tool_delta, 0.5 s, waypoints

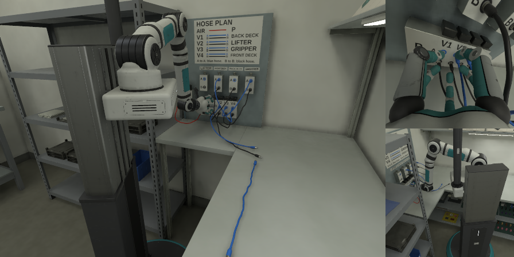R 105 374 1327, 62 24 75, 59 48 -65, 45, tips 0 -30 147, 29 -9 146, 18 25 147, -18 25 146, -29 -9 147. Base. Camera 530, -1 37 93, 100 2 0

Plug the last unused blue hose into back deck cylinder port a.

R492496423444480469501t500500500i500499501m500500500r500499499l500500500
